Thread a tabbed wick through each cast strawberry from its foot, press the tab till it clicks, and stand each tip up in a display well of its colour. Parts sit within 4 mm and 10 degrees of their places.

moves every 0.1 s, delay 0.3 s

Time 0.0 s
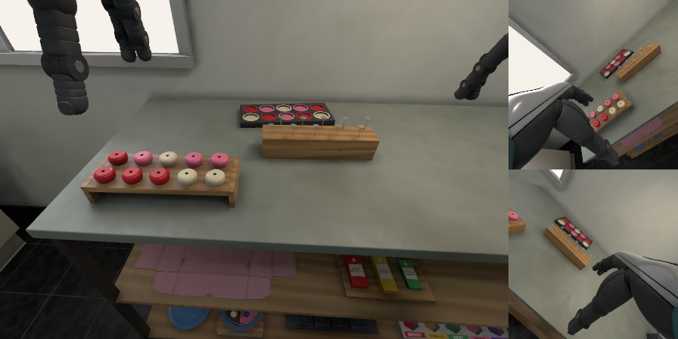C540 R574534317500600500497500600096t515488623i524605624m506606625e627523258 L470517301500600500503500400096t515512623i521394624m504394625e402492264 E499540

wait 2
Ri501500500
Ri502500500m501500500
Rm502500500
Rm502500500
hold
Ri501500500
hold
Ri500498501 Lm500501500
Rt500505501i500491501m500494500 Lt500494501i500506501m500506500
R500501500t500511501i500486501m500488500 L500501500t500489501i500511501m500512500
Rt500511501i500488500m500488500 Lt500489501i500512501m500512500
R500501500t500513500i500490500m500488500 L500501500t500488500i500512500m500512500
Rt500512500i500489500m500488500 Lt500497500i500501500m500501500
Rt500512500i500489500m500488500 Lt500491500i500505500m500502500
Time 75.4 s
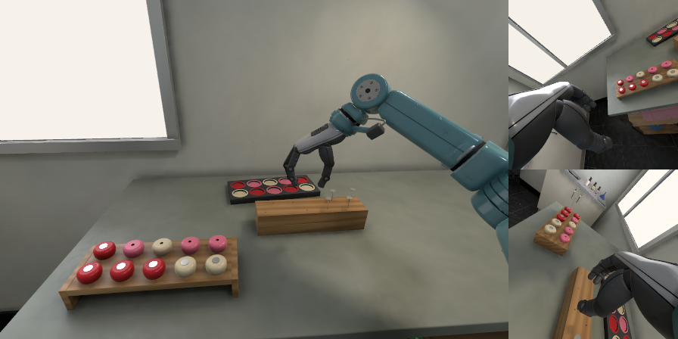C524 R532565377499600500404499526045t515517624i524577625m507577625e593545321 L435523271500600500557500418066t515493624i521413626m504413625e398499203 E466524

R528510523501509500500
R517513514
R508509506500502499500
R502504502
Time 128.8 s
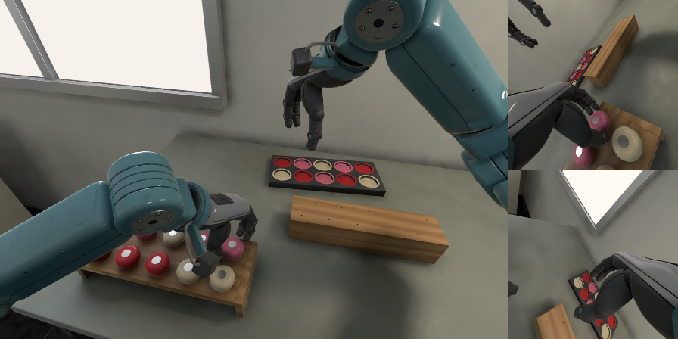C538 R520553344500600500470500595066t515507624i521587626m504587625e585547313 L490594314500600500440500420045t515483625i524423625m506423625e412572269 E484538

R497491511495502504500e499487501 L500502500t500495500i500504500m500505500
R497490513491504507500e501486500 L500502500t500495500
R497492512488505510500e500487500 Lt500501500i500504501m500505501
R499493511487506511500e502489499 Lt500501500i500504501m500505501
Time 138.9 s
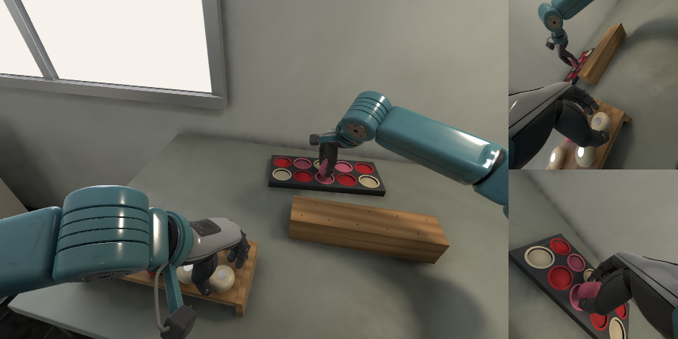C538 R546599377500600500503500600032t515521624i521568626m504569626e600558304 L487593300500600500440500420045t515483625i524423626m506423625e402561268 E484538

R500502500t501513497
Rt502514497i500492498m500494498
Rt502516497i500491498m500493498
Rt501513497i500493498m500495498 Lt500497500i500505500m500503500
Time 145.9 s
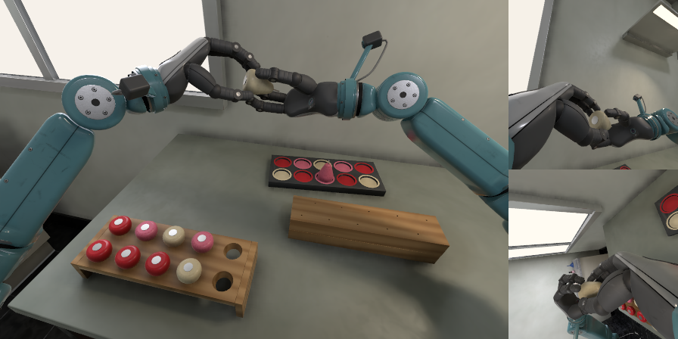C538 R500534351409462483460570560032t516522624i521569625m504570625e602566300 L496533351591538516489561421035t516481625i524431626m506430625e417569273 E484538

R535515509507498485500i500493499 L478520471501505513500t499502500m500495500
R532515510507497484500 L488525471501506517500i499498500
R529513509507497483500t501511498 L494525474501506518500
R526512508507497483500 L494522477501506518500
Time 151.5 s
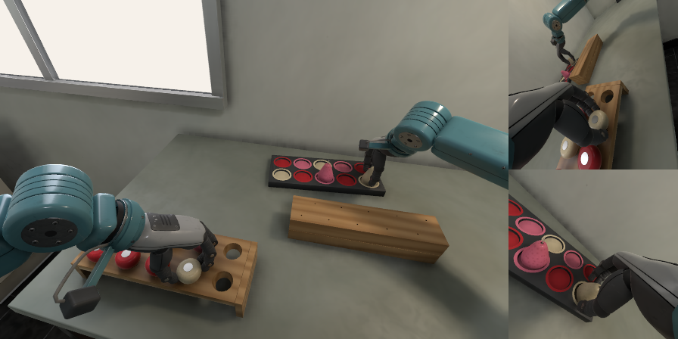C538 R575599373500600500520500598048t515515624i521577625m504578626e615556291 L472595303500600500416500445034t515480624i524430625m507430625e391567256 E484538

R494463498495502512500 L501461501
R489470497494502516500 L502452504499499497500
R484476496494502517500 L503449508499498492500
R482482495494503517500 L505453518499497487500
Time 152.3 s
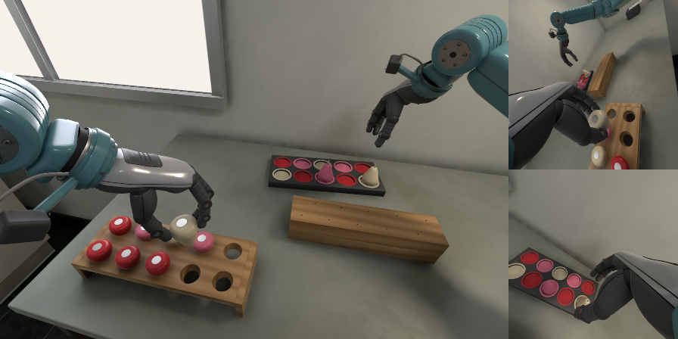C538 R567569371472595490522516596066t515506624i521587625m504587626e612548296 L474568307511599500418509443033t515478624i524430625m507430625e393555262 E484538

R485493496493503518500 L508481526499494481500
R485493496493503518500 L507482524499494481500
R485494496494503517500 L508483523499494481500e507509503
R486494496494502517500 L508483524499494482500
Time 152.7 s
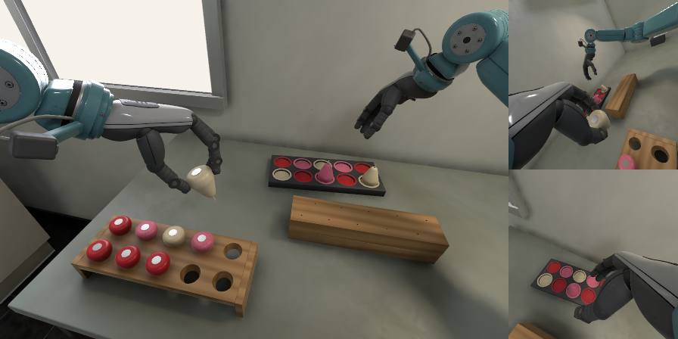C538 R559564369448584483519531593066t515506624i521587625m504587626e612549297 L479555319537593499428528436033t515478624i524430625m507430625e398557265 E484538

R487494495494502517500 L509482525499495482500
R487494496494503517500 L510480527500495481500
R487494496494503517500e505504494 L511479529499494482500
R486495496494503517500 L512476532499494483500
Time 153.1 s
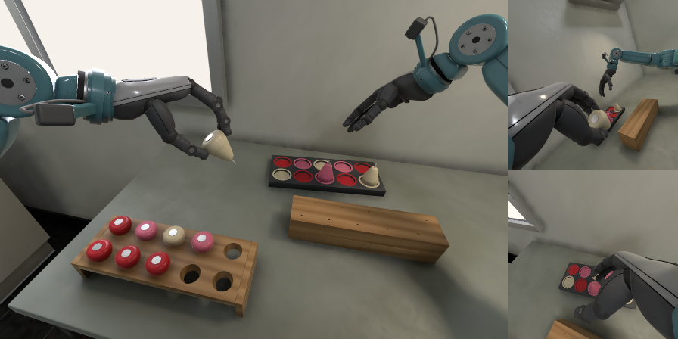C538 R552561366428566478513544589066t515506624i521587625m504587626e612551296 L483547330562579502445545430033t515478624i524430625m507430625e401561267 E484538

R486495495494503517500 L513474533500495484500
R485495495494502518500 L511479528500496487500
R485495496494502518500 L508485520499497491500
R484495495494502517500 L504492510
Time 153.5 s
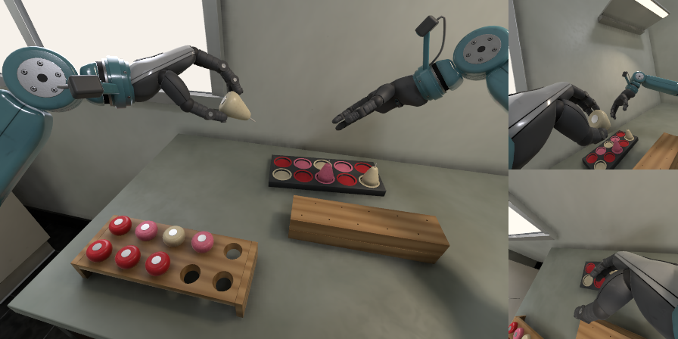C538 R545557364413543476504555583066t515506624i521587625m504587626e614553294 L489537343580559507464557426033t515478624i524430625m507430625e410563272 E484538

R483494495493503517500
R483493494493503517500 L500500500
R482494494494502517500
R481493494494502517500
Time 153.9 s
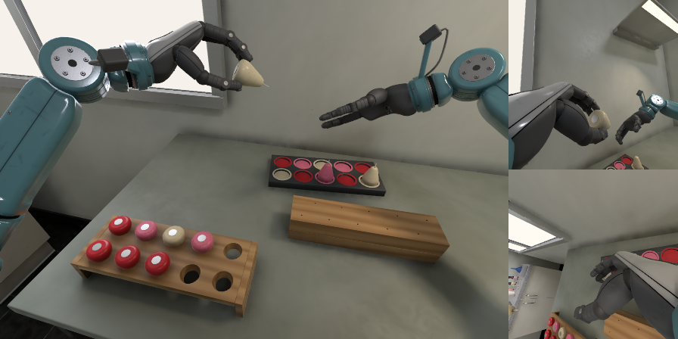C538 R538554362404517476492562578066t515506624i521587625m504587626e615557292 L492530352587548510475560424033t515478624i524430625m507430625e418561276 E484538

R479492494494503517500
R476491493494503518500
R474490492494503518500
R472488493494503517500e494511502
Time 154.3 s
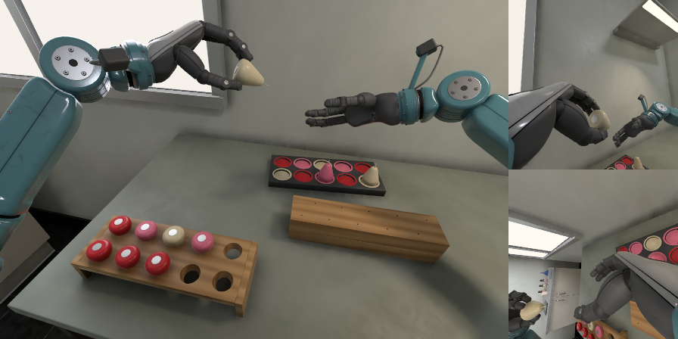C538 R530550360403490480478566572066t515506624i521587625m504587626e615561290 L492530352587548510475560424033t515478624i524430625m507430625e418561276 E484538

R471488493494502516500e491510505
R474488494496501512500
R479491496497501506500
R488494498499501502500
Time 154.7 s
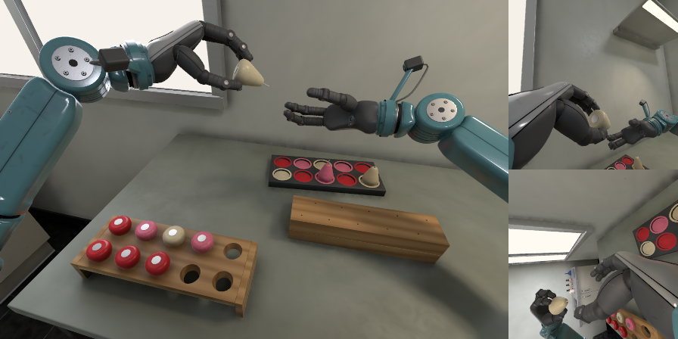C538 R519544357408463486464565567066t515506624i521587625m504587626e613567290 L492530352587548510475560424033t515478624i524430625m507430625e418561276 E484538

hold
hold
hold
R497498500t500506500i500495500m500495500
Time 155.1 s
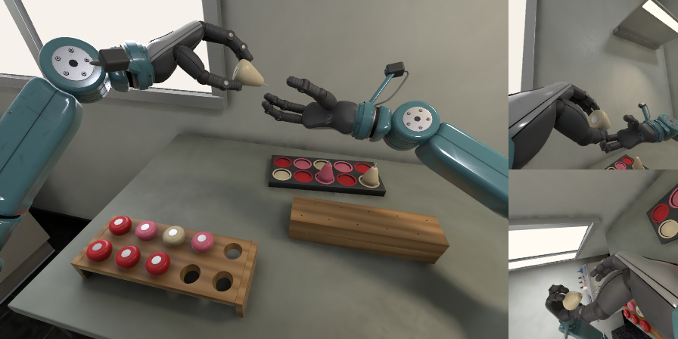C538 R511540355413452490458564565066t515506624i521587625m504587626e610568292 L492530352587548510475560424033t515478624i524430625m507430625e418561276 E484538

R492495499
R487492498i500495500m500495500
R484491498t500504500i500495500m500495500
R481489498t500504500i500495500m500495500
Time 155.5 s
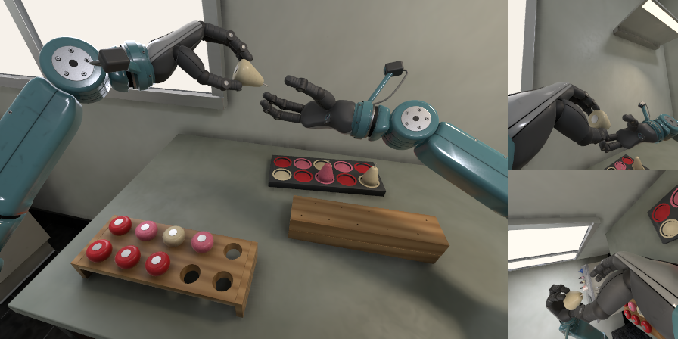C538 R509539355413452490458564565061t515509624i521585625m504585626e610568293 L492530352587548510475560424033t515478624i524430625m507430625e418562276 E484538

R480489498t500504500i500495500m500494500
R482490498t500504500i500495500m500494500
R486492498t500504500i500495500m500494500
R490494499t500504500i500495500m500494500
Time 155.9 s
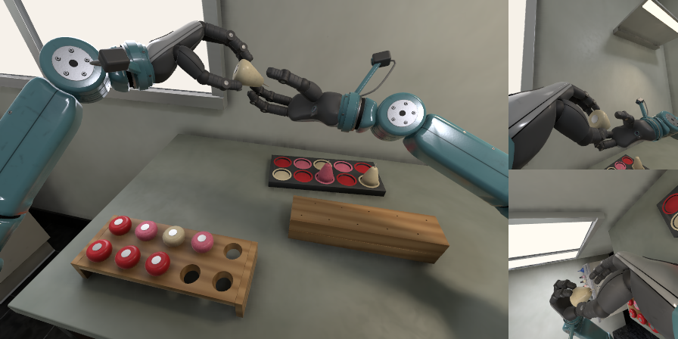C538 R502535354413452490458563565050t515514624i521579625m504579626e607566297 L492530352587548510475560424033t515478624i524430625m507430625e418562276 E484538

R493496499t500504500i500495500m500494500
Rt500504500i500495500m500494500
R499500500t500504500i500495500m500497500
Rt500499500i500495500m500500499
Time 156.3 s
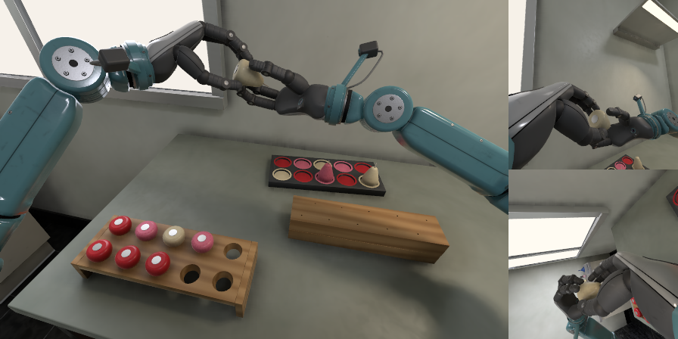C538 R497532353413452490458563565038t515518624i521573625m504571626e604563300 L492530352587548510475560424033t515478624i524430625m507430625e418562276 E484538

Rt500502500i500499500m500498499
Rt500508499i500496499m500496499 Lt502488498i499507499m499505499
Rt501514498i500493498m500494499 L500500500t501496500i500502500m500502500
R501500500t501512498 L498498500t500501500i500499500m500499500
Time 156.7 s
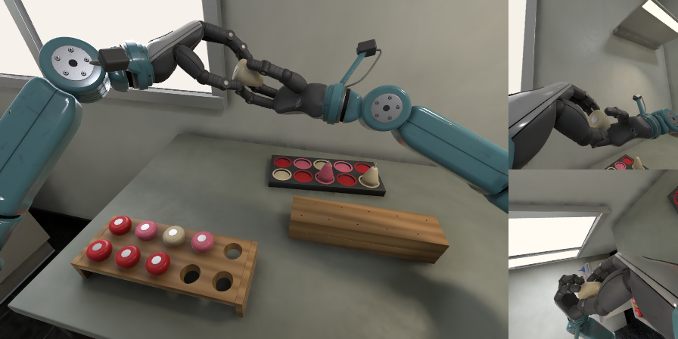C538 R496531353413452490458564565035t515519625i521568626m504569626e603562301 L492530352587548510475560424033t515478624i524430625m507430624e418561276 E484538

R508505501t500513497i499493498m500494498 L490494499t500501500i500499500
R517512503 L481492497t500501500i500498500m500498500
R520516507502499495500 L473497489501501502500t500503500i500496500m500496500
R519517510504498490500 L469506481501502506500t500504500i500495500m500495500
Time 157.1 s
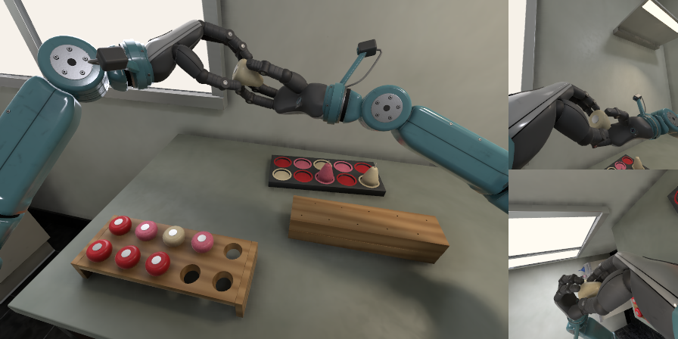C538 R496531353413452490458563565032t516521625i522567625m504568626e603562301 L492529352587548510475560424035t516480625i524429626m507429625e417561276 E484538

R514517511505498486500 L472518475501503511500
R510516511506498484500 L481527472501504514500
R508514511506497483500 L487529473501505516500e477501485
R507513511506497483500 L488527475500506517500m500499501
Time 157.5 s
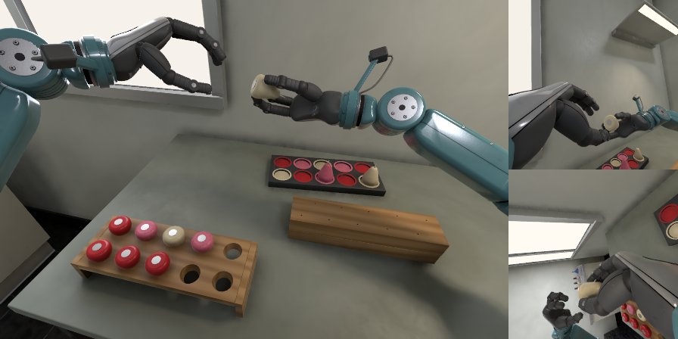C538 R504539356409462487463565566032t515521624i521567625m504568626e606565298 L480530346584553510471560425042t516482625i524425626m507425625e410562272 E484538

R505512510506498482500 L489524478500506518500
R504511509506498482500 L491522480501505518500
R504510509507497483500 L492520481501505517500
R504509508507497483500 L492519481501505517500
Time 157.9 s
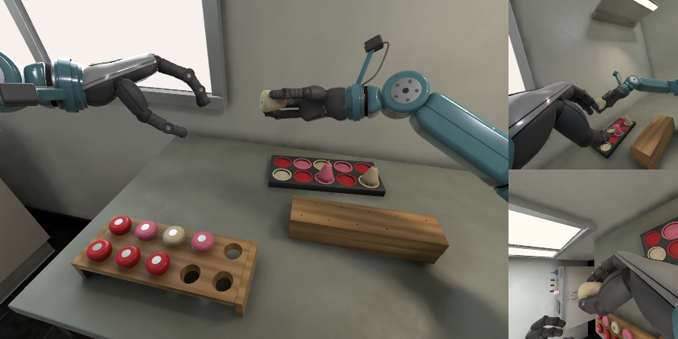C538 R508547361403491480479566572032t515521624i521567625m504568626e605560301 L473544334567574504450549429045t516483625i524423626m507423625e399562265 E484538

R504508508506498483500 L492520482501505517500
R504508507506498483500 L492520481501506517500
R503508507506498483500 L491521480501506517500
R502508507506498483500e491485508 L491522480501505517500
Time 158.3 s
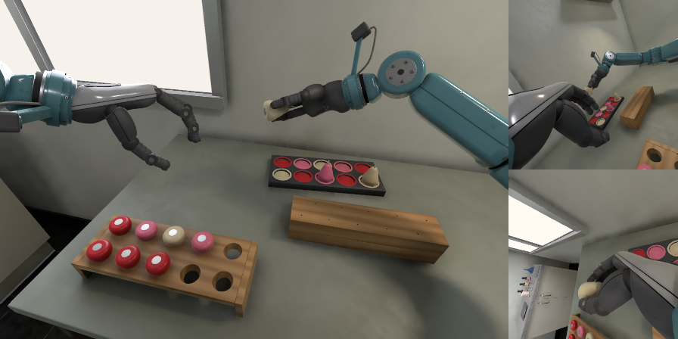C538 R509552364404515476490563577032t515521624i521567625m504568626e602557303 L469552326549587501435537433045t516483625i524423626m507423626e395560262 E484538

R502507506506497482500 L490525478501505517500
R502507506507497482500 L490529476501505517500
R502508506507498483500 L490533476501504516500
R502508506506498483500 L490534478501504514500
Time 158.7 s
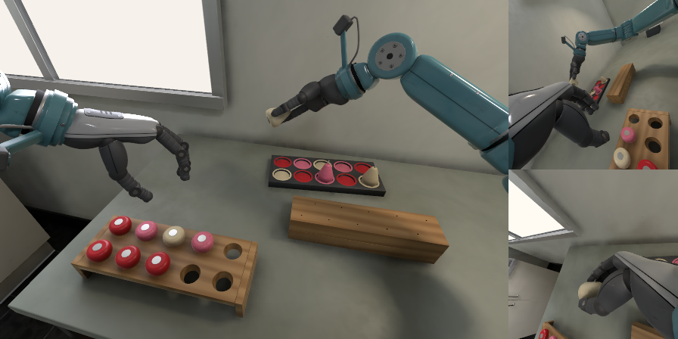C538 R511556368412541476503556583032t515521624i521567625m504568626e598551307 L464562317525597500423520439045t516483625i524423626m507423626e392558260 E484538

R502507506506497483500 L493529485500503510500
R501508506506497483500 L496522492500502505500
R502509507506498483500 L499512497
R502509506506498483500 L500504499
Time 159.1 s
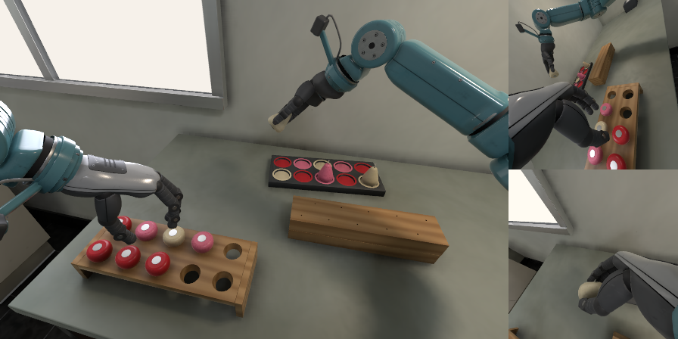C538 R512561370427564477513545588032t515521624i521567625m504568626e593547310 L459576307503600500417503445045t516483625i524423626m507423626e388560255 E484538

R502510506507497483500
R501511507507497483500
R501512507506498483500
R502513507506498482500
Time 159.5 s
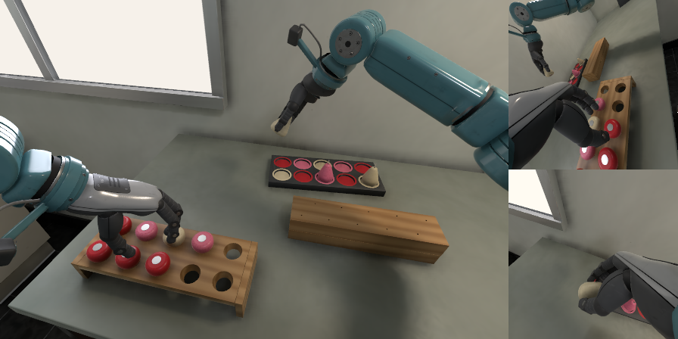C538 R514565373446582482519533593032t515521624i521567625m504568626e588543313 L459581306500600500416500446045t516483625i524423626m507423626e387562253 E484538

R502515507506497483500
R502516507507497483500e488496504
R502519506507498483500e488497504
R501520506506498484500
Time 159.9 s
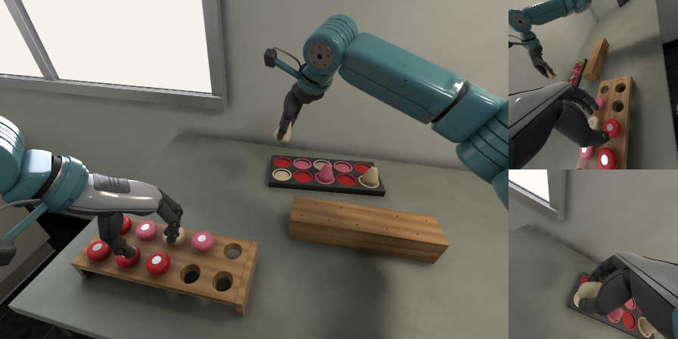C538 R515571377470595489522518596032t515521624i521567625m504568626e582541315 L459581306500600500416500446045t516483625i524423626m507423626e387562253 E484538

R500521505504498487500
R500519503503498491500
R501512501502499495500
hold
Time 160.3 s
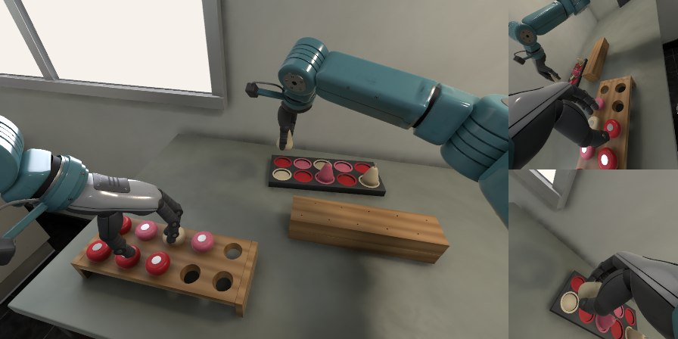C538 R517579380494600498521504598032t515521624i521567625m504568626e577540316 L459581306500600500416500446045t516483625i524423626m507423626e387562253 E484538

hold
hold
hold
R499508500 L500509500
R499518500 L500519500
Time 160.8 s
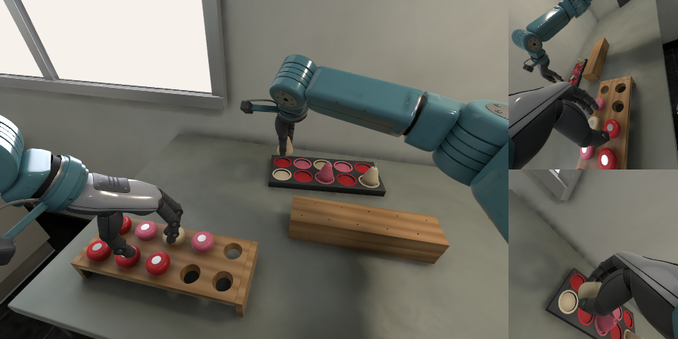C538 R517584380500600500520500598032t515521624i521567625m504568626e575542317 L459580306500600500416500446045t516483625i524423626m507423626e387562253 E484538

R499528500 L499526500e498509493
R499533500 L499527500
R499530500 L500522500
R499524500 L500514500
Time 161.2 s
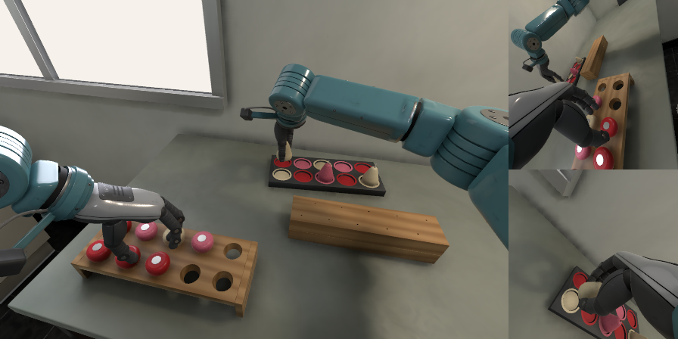C538 R517589380500600500520500598032t515521624i521567625m504568626e574544317 L459586306500600500416500446045t516483625i524423626m507423626e387564252 E484538

R500516500 L500506500
R500510499 L500502500500500501500
hold
R501502500
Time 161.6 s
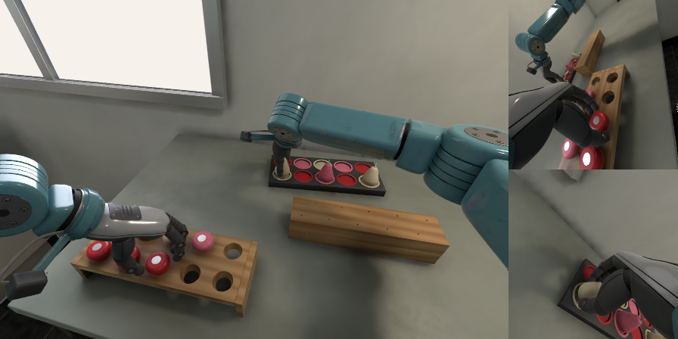C538 R517601380500600500520500598032t515521624i521567625m504568626e574550316 L458594306500600500416500446045t516483625i524423626m507423626e386567249 E484538

Rt500514497i500492498
Rt500516497m501494499
Rt500513498i500493499m500495499 Lt500497500i500503500m500503500
R500501500t500504500i500498500m500498500 L500502500t500494500i500506500m500506500
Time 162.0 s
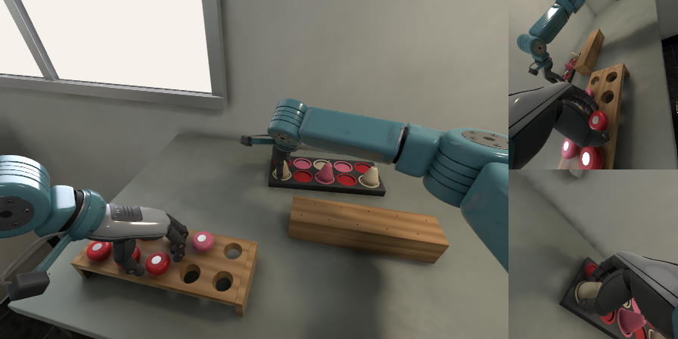C538 R517602380500600500519500598032t515521624i521567625m504568625e574551316 L458594306500600500416500446045t516483625i524423626m507423626e386568250 E484538

R500500500t500499500i500501500m500500499 L500503500
Rt500499500i499502500m500501500 Lt499499500i500506500m500506500
Rt500498500i499502500m500502500 Lt500501500i500506500m500506500
R500498500t500498500i500503500m500503500e501495500 Li500501500m500506500
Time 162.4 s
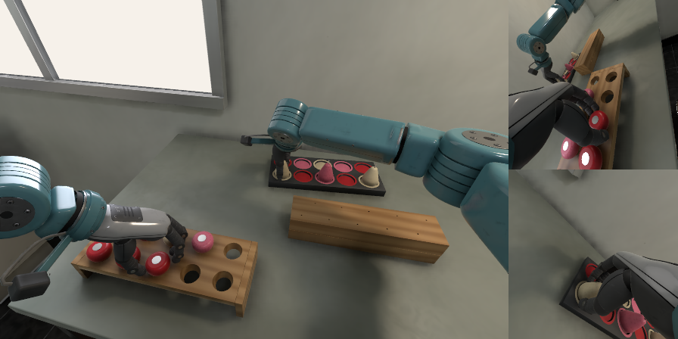C538 R517602380500600500520500598033t515520625i521567625m504568626e574551316 L458595306500600500416500446038t516481625i524427626m507427626e386568249 E484538

R500494500t500494500i500508500m500508500 Lt500493499i499502499m500502499
R500482500t500490500i500514500m500513500 Lt501485498i499504499m500503498
R500470500t500488500i500515500m500515500 L499500500t501480496i499507498m499506497
R500459500t500492500 L500495500t501482496i499508498
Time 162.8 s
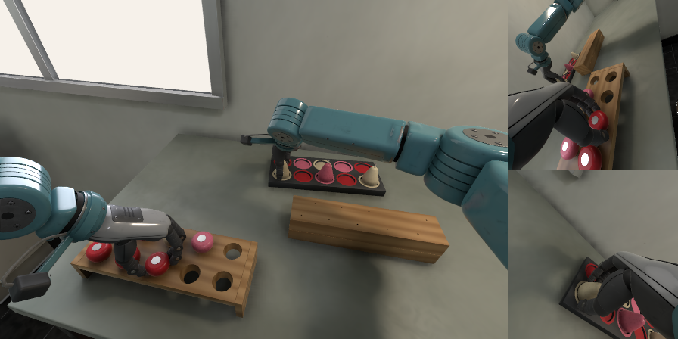C538 R517602380500600500520500598038t515518625i521570625m504571626e574551316 L458595306500600500416500446036t515482625i524431626m507431626e386568249 E484538

R500456500500501501500 L500488500i499509498m499509497
R501461499498501506500t500499500 L501477500
R502470498496501511500e509487498 L501467500500500499500
R503477498494502515500 L501457502500499498500
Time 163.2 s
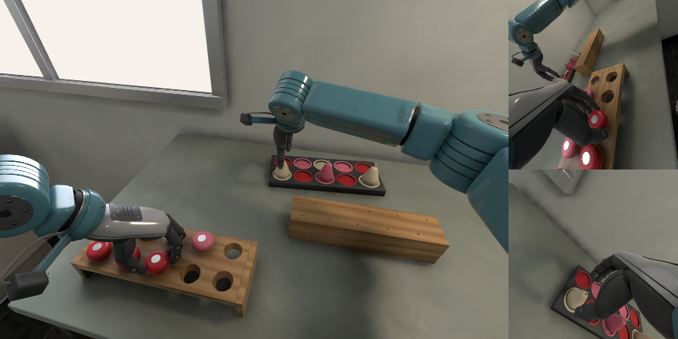C538 R517588380500600500520500598065t515506625i521586625m504587626e574545316 L458593306499600500416500446033t515479624i524430625m506430625e386568249 E484538

R503481497494503516500 L502452505499498495500
R503484495494503517500 L507453512499497490500
R503486495494503517500 L513458519499496486500
R503487494493503517500 L516466524499496484500
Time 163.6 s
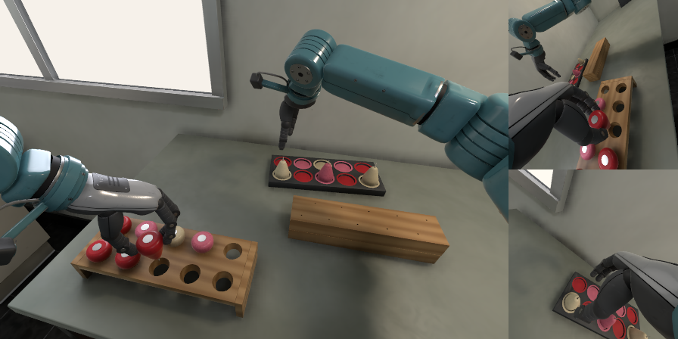C538 R517575379483598494522510597066t515506625i521587625m504587626e578540316 L459578306502600500417502445033t515479624i524431625m506431625e386561253 E484538

R502489494493502518500 L517474526499495484500
R502490494494502518500 L517479525499495483500
R503491493494503517500 L515481524499495483500
R502492493494503517500 L514483522499495483500
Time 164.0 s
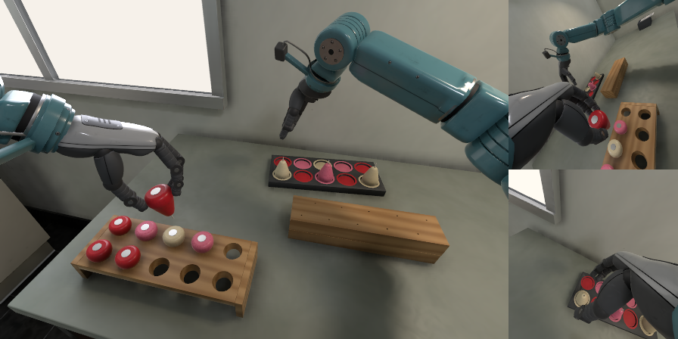C538 R517568376458590486521525594066t515506625i521587625m504587626e584541314 L465561315523597499422518440033t515479624i524431625m506431625e390557259 E484538

R502493493494502517500 L514483520499495483500
R502493493493502517500e515506492 L514484520499494483500
R502493493493502517500 L513484521500494483500
R501494493494503518500 L514484521500495483500
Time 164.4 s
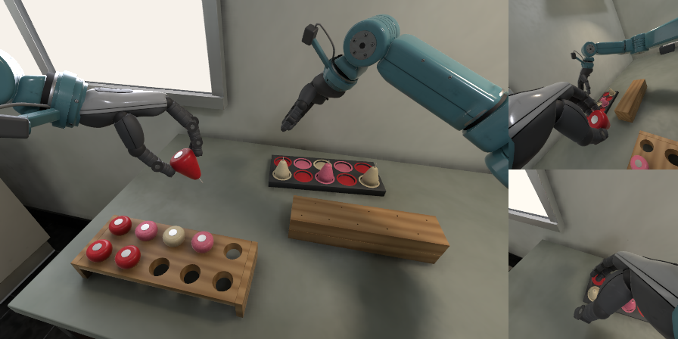C538 R517564373436574480517539591066t515506625i521587625m504587626e591545311 L472552325546589500433535434033t515479624i524431625m506431625e396559264 E484538

R501494494494503518500 L515483522499495482500
R502494494494502517500 L517481524499495483500e517504509
R502494493494502517500 L519479526499495483500e520501511
R501494492493503517500 L521477528499495484500
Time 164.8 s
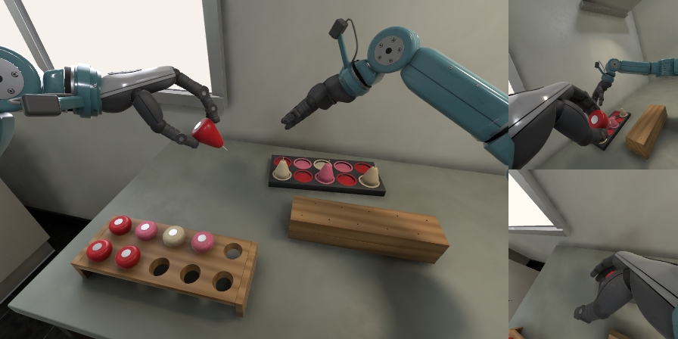C538 R517560370418553477508551586066t515506625i521587625m504587626e598548307 L479545335567574504450550429033t515479624i524431625m506431625e402563267 E484538

R501494493493503517500 L521478528499495486500
R500494493494502518500 L517482522500496490500
R500494492494502518500 L511487515500498493500
R500493492494503517500 L505493508500499496500
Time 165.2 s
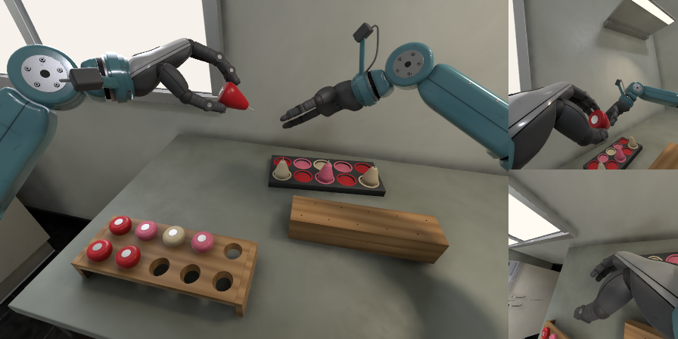C538 R517557367407528476498560580066t515506625i521587625m504587626e603553303 L488535347583555508468558425033t515479624i524431625m506431625e411564272 E484538

R499492491494502517500 L502498503
R499492490494502517500
R499491490494503517500
R497490490494503517500 Lt500483496i499509498m500508498
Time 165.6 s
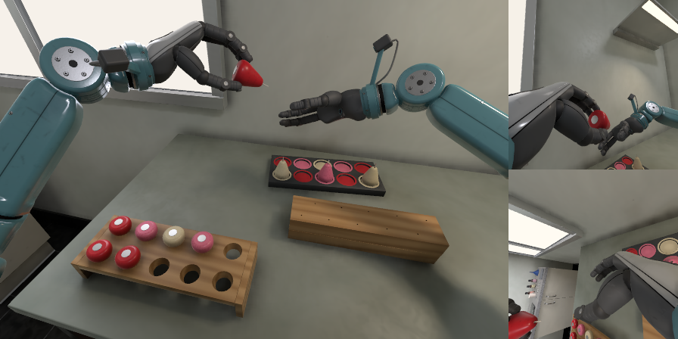C538 R517552364402501479484565575066t515506625i521587625m504587626e608558298 L492530352587548510476561424033t515479624i524431625m506431625e418562276 E484538

R495489490493502518500
R492488490493502518500e504508493
R490487490494502516500
R488488491496502512500
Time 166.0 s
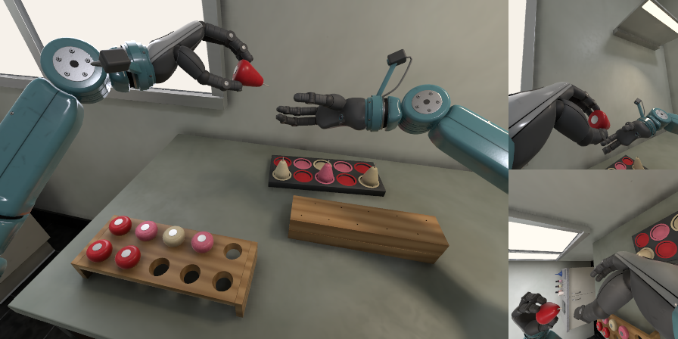C538 R516547359405474484470566569066t515506625i521587625m504587626e611562294 L492530352587548510476561424033t515479624i524431625m506431625e418562276 E484538

R487489494498501508500
R491493497499500503500
R496498499
hold
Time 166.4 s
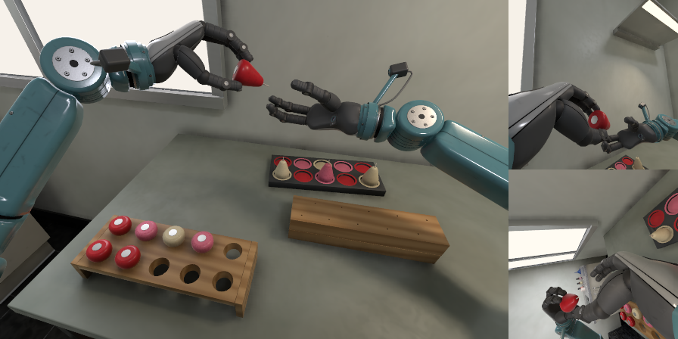C538 R512541356412453489458564565066t515506625i521587625m504587626e612565292 L492530352587548510476561424033t514479624i524431625m506431626e418562276 E484538

hold
R496497499t500502500i500497500m500497500
R492494498t500504500i500495500m500495500
R487492498m500495500
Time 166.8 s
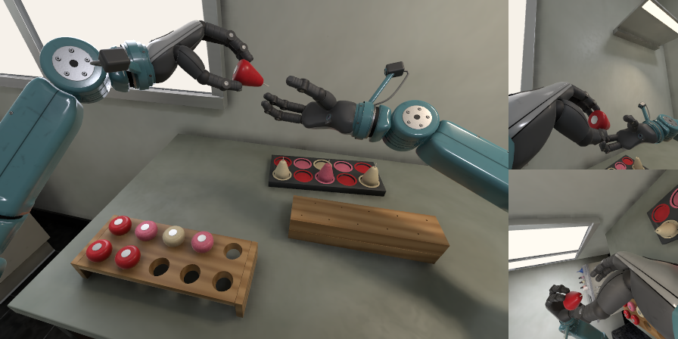C538 R511540355413452490458563565066t515506625i521587625m504587626e611565293 L492530352587548510476561424033t514479624i524431625m506431626e418562276 E484538

R483491498t500504500i500495500m500495500
R481490498t500504500i500495500m500495500
R480489498t500504500i500495500m500495500 Lt503483496
R482490498t500504500i500495500m500494500
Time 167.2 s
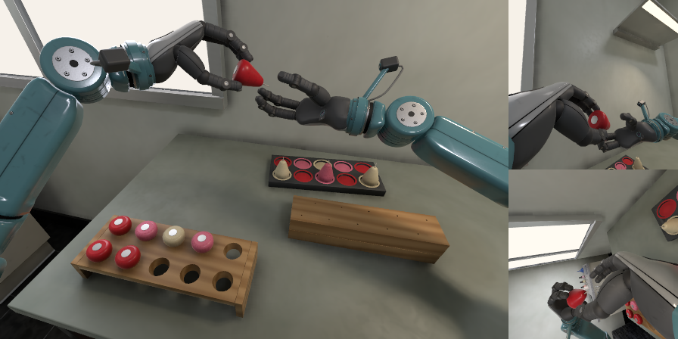C538 R506537354413452489457563565058t515509625i521582625m504583626e610564294 L492530352587548510476561424033t514479624i524431625m506431626e418562276 E484538

R485492498t500504500i500495500m500494500
R489494499t500504500i500495500m500494500
R493496499t500504500i500495500m500494500
Rt500505500i500495500m500494500
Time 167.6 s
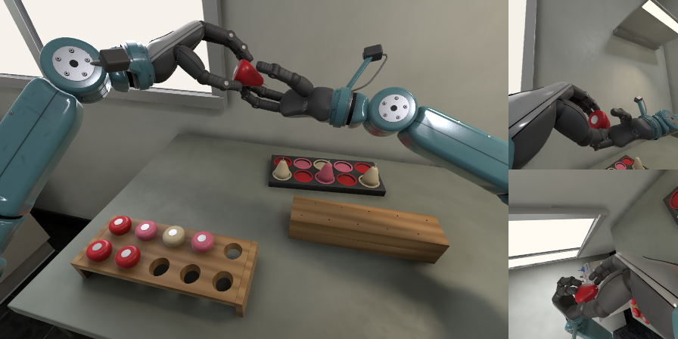C538 R498533353413452489457563565048t515513625i521576625m504576626e606560299 L492530352587548510476561424033t515479624i524431625m506431626e418562276 E484538

Rt500505500i500495500m500494500
R500500500t500505500i500495500m500499500
Rt500502500i500499500m500498499
Rt501508499i500496499m500496499 Lt500487498i499507499m500506498
